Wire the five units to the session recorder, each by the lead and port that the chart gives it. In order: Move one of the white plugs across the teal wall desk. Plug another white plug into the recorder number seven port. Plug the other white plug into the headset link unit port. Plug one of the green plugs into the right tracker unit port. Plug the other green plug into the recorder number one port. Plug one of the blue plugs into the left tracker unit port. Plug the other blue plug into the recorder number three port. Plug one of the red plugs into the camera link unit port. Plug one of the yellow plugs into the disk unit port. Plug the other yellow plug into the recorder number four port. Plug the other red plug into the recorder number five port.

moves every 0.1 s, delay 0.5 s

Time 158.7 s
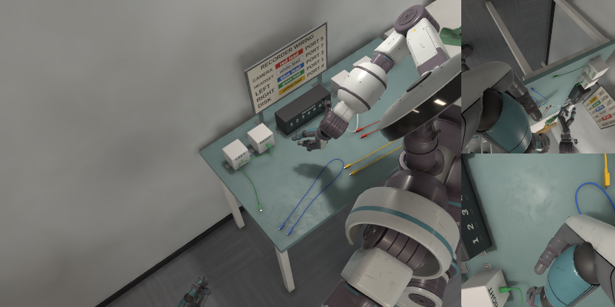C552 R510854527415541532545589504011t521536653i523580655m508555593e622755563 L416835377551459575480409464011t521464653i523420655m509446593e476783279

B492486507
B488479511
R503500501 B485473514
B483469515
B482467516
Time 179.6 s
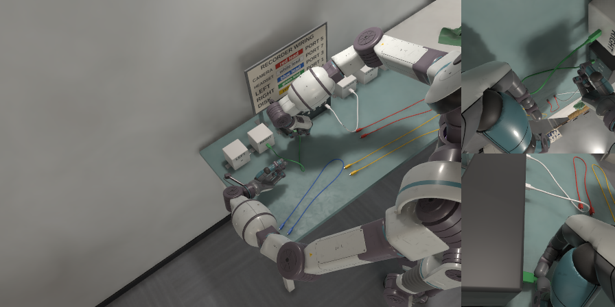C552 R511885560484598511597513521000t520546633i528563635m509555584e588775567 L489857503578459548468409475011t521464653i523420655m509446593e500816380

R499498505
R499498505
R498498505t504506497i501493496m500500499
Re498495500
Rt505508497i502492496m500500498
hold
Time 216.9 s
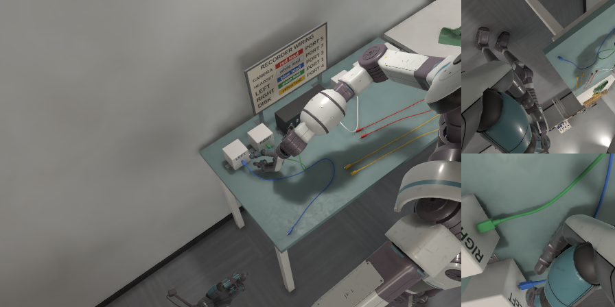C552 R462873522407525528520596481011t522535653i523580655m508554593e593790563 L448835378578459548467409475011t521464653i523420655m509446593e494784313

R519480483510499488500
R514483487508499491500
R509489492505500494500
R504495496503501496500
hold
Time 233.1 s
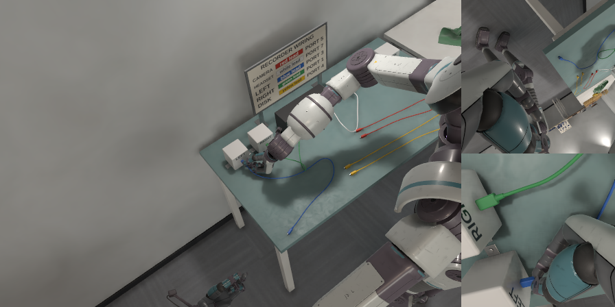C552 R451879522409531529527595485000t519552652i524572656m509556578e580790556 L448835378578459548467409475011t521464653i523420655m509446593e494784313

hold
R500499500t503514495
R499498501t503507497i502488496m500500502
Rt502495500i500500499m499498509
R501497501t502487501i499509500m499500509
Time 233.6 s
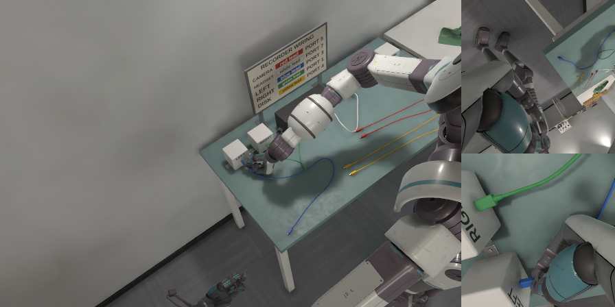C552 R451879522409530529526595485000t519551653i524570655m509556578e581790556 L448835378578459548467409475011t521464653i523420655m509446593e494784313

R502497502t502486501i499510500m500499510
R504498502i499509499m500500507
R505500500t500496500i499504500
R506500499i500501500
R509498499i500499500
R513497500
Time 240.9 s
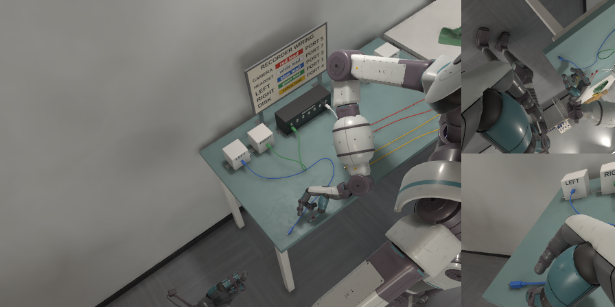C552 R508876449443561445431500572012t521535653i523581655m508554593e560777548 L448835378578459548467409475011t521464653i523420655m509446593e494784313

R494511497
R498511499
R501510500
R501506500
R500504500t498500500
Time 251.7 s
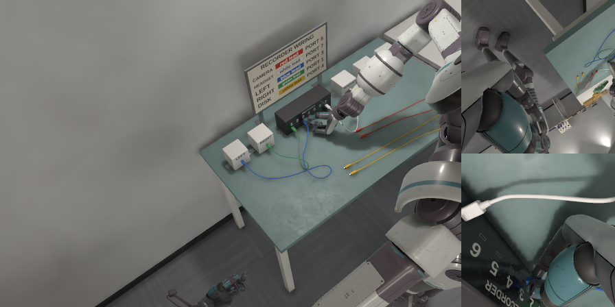C552 R523879571409520535511596474000t524546652i524570654m509556579e647765580 L448835378578459548467409475011t521464653i523420655m509446593e494784313

R497502506501501499500t504515495
R497502507500501500500
R497502507498500503500
R498502508497500505500
R499502508496500505500
R499501508497500504500
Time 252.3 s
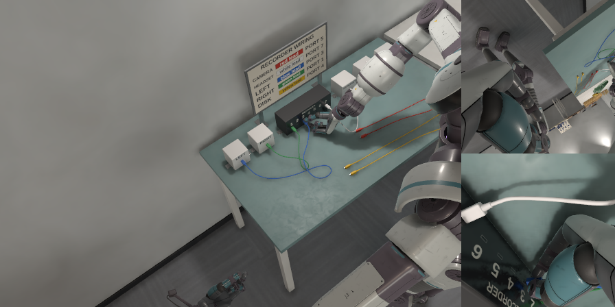C552 R523879572409520535511596474000t523547652i524570654m509556579e647765580 L448835378578459548467409475011t521464653i523420655m509446593e494784313

Rt507514496
hold
hold
hold
R498501505t504507498i501492497
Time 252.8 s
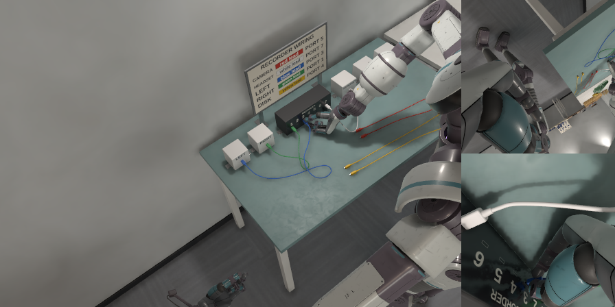C552 R524880573408517534506595469000t522547652i525570654m509556579e650767580 L448835378578459548467409475011t521464653i523420655m509446593e494784313

R498501504t499500500i500499500
R498501503t500499500i500501500
R499501501
R500500498502499498500t501500500
R501499496503498496500t501499500i500501500
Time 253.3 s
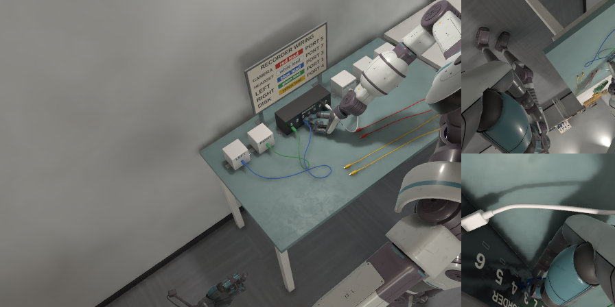C552 R524880573407516534505595469000t522547652i525571654m509556579e651767579 L448835378578459548467409475011t521464653i523420655m509446593e494784313

R501499494504497494500t501498500i500502500
R501500494505497493500
R500499494505497493500
R500500495505497494500t499498500i499501500m500498504
R501500496504497494500t499497500i499502500m500499504
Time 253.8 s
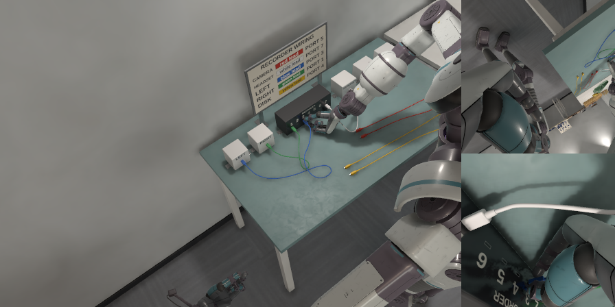C552 R524880573407517534507595471000t522545653i525573655m509556579e650767580 L448835378578459548467409475011t521464653i523420655m509446593e494784313

R501500496503497495500m500499509
R500499497502498497500m500500505
hold
Rm500500503
hold
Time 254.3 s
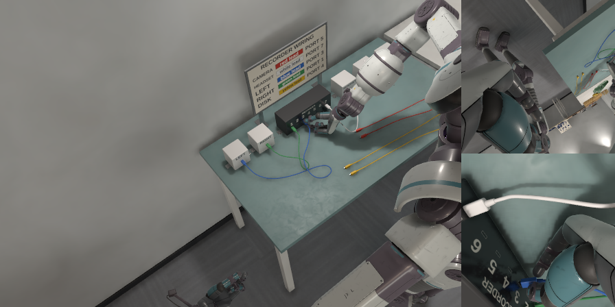C552 R524880570408525530519596480003t522542653i524575655m509555581e645762581 L448835378578459548467409475011t521464653i523420655m509446593e494784313

Rm500500505
R498501500499500501500t500503501i500497501
R496502499498500503500
R497502499498500503500t500504500i501495500
R499500500499500502500t500506500i501493500
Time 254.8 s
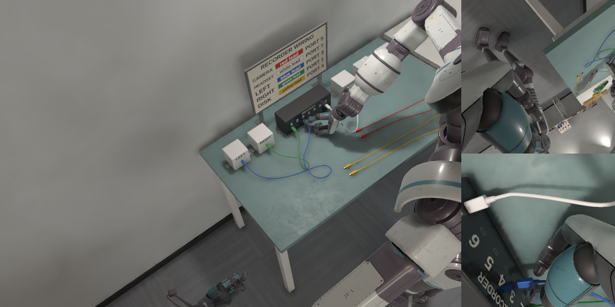C552 R525880569408528528523596483005t522540653i524576655m509554589e643761582 L448835378578459548467409475011t521464653i523420655m509446593e494784313

R500500501499500502500i501493500
R499500501499500502500t500501499i500497499
R499500501499500502500t501509497i502489496m500500499
Rt502516495i503484494m500500496
Rt502520494i503480493
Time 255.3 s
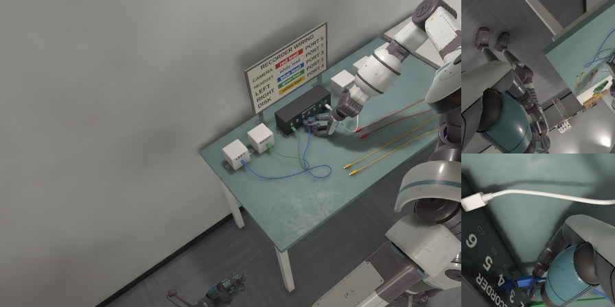C552 R523881569407525528520596481000t522543653i524572655m509554592e643762581 L448835378578459548467409475011t521464653i523420655m509446593e494784313

Rm500500496
Rm500500496
Rm500500496
Rm500500496
R501500503
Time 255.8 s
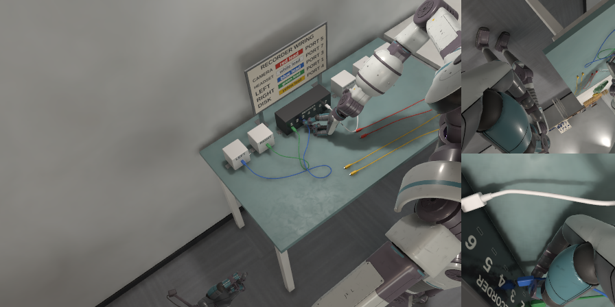C552 R523881569407523528518596479000t521546653i525569655m509554590e645763581 L448835378578459548467409475011t521464653i523420655m509446593e494784313

R502499505m500500496
R502499507499500501500
R502499508
R500499508m500501498
R497499508
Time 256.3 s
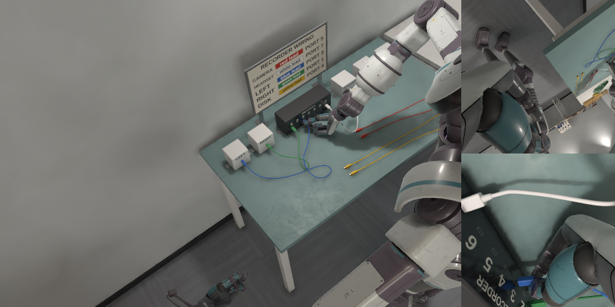C552 R523880569407523527518596479000t520546653i524568656m509554583e645763581 L448835378578459548467409475011t521464653i523420655m509446593e494784313

R495499509
R495499510
hold
hold
hold
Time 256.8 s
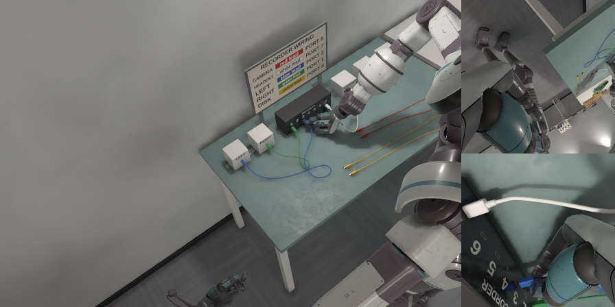C552 R525880570406523527517596478000t519548653i524569656m509555579e647762581 L448835378578459548467409475011t521464653i523420655m509446593e494784313

hold
hold
hold
R496499506t507518494i504475491
R497498506t508521492i505472489
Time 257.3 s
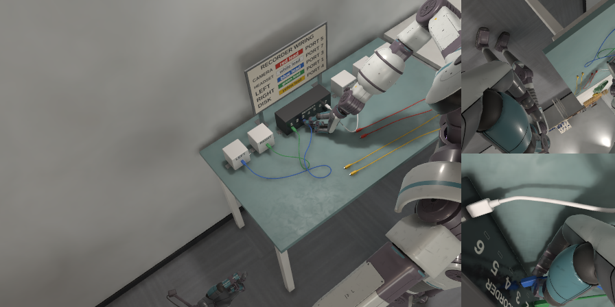C552 R524880571406523527517596478000t516550652i524571656m509555579e646762581 L448835378578459548467409475011t521464653i523420655m509446593e494784313

R497497507i505471488
R496497507
R496498508
R496498508
R495498509
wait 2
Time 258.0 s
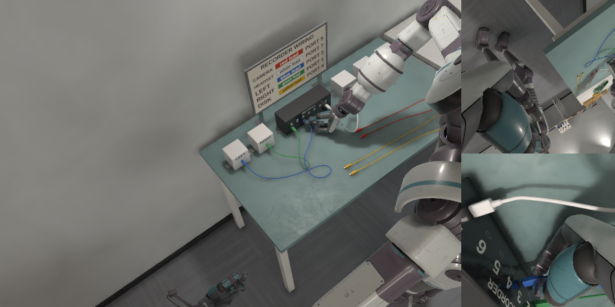C552 R524880571406523527517596478000t516551652i525572657m509555579e647762581 L448835378578459548467409475011t521464653i523420655m509446593e494784313

hold
hold
Rt510526489i504462482
Rt510528488i504460481
Rt511528487i505460480
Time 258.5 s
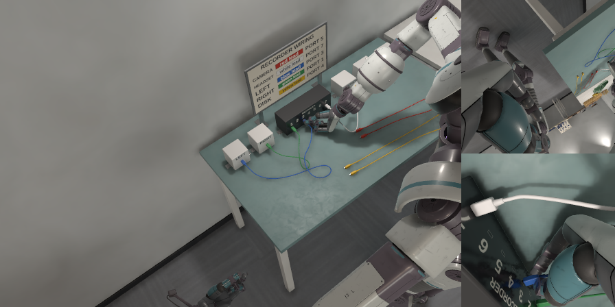C552 R524880572406523526517596477000t515553651i528572657m509555579e646762581 L448835378578459548467409475011t521464653i523420655m509446593e494784313

R495497506
hold
R495496507
R494497508
R494497508
R494497509
R493497509
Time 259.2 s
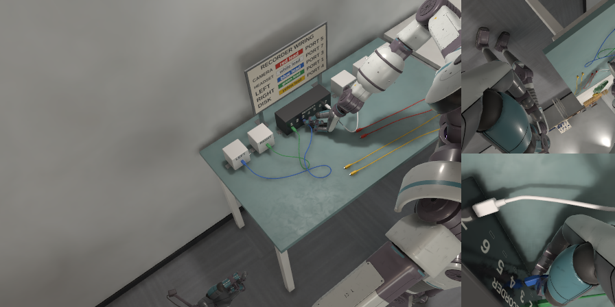C552 R524880572406523527517596477000t513554650i525572657m509555579e646761581 L448835378578459548467409475011t521464653i523420655m509446593e494784313

hold
hold
hold
hold
R493497508500501503500
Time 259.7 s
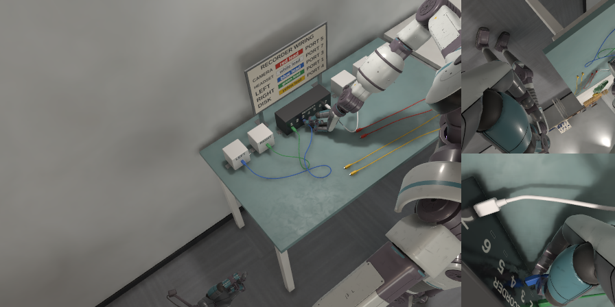C552 R524880573406524526518596477000t513555650i525573657m509555579e646761581 L448835378578459548467409475011t521464653i523420655m509446593e494784313

R494496508499501505500
R493495508503501500500
R493493508506500495500
R493494508503500498500
R493496508499501504500
hold
R493496508502501501500
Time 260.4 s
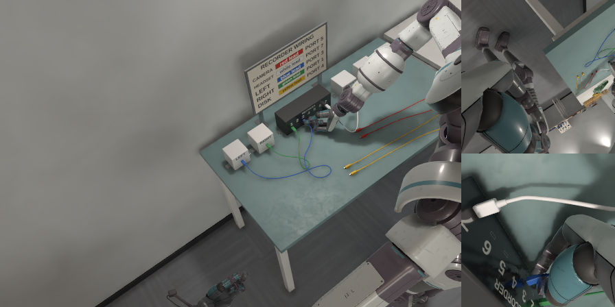C552 R524880573406521526515596475000t512555649i525573657m509555579e648762581 L448835378578459548467409475011t521464653i523420655m509446593e494784313

R493496507503500500500
hold
hold
hold
hold
